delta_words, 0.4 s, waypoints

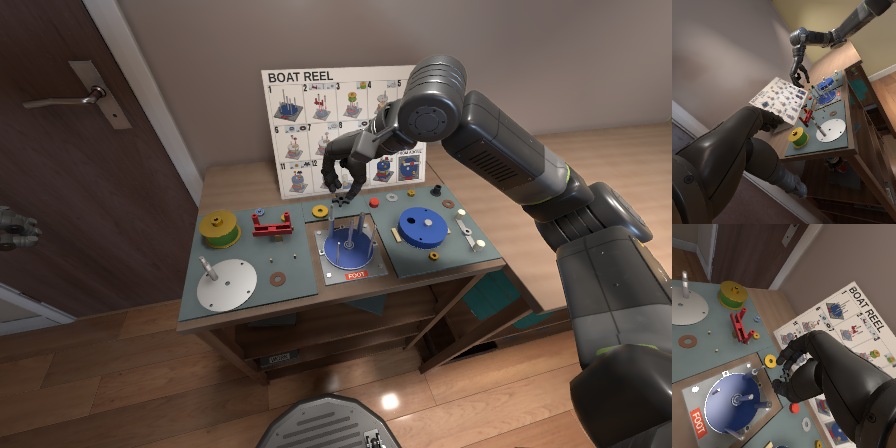R 25 309 356, -2 100 2, -75 -2 66, 22, tips 15 29 125, 23 65 126, 6 65 126, -10 40 66, -22 39 60. L -405 274 145, 40 87 31, -68 50 -53, 96, tips 15 12 123, 21 -106 124, 4 -106 125, -13 -107 122, -28 -104 102. Base. Head -13 40. Camera 459, 3 76 65, 100 -4 0

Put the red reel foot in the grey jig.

R left 77 away 3 tipnear 1 cw 27 open 1t500500500i500500500m500500500r500500500l500500500 L right 0 tipaway 0 B500500500 E499500
